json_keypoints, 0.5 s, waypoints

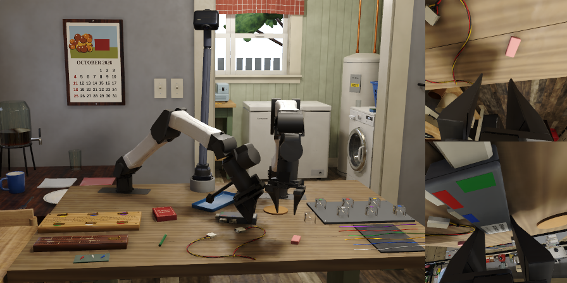R 344 195 15, 7 54 -84, -99 11 -1, 45. L 505 300 101, 18 -6 -98, 21 98 -2, 45. Camera 1764 222 537, -98 -10 -19, -10 99 0
{"right": {"points": [336.3, 129.8, 115.1, 376.5, 191.4, 14.9, 312.2, 198.5, 14.4]}, "left": {"points": [483.0, 307.6, 219.2, 511.4, 332.1, 100.7, 497.7, 268.6, 102.1]}}

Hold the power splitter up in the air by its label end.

{"right": {"points": [349.7, 109.6, 168.1, 392.6, 176.1, 73.8, 339.3, 188.7, 74.4]}, "left": {"points": [482.7, 307.6, 219.3, 511.1, 332.1, 100.8, 497.4, 268.6, 102.2]}}
